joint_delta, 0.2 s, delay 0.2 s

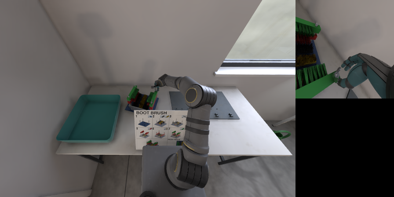R joints 16 45 31 83 -46 22 28, 637 78 143, 2 0 -100, 99 16 2, 32, tips 9 20 104, 20 64 105, 5 64 105. Torso joints 581. Base. Head 0 50. Camera 17 158 749, 64 0 -77, 0 -100 0

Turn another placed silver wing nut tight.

R511545565458477529446508t503492501i500500500m500501500 B500500500
